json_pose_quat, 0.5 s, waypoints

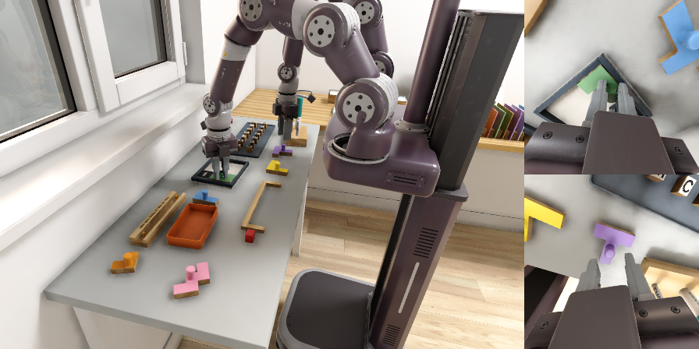R 328 -181 80, 1 0 -100, 63 -78 0, 37. L 445 102 37, 0 0 -100, 72 69 0, 16. Base. Camera 53 854 518, 28 -82 -50, -94 -34 3
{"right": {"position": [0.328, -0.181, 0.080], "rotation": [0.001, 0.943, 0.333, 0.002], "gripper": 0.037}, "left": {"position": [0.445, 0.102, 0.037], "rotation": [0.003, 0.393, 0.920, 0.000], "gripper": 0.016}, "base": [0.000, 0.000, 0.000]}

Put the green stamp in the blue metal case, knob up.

{"left": {"position": [0.445, 0.102, 0.036], "gripper": 0.038}}
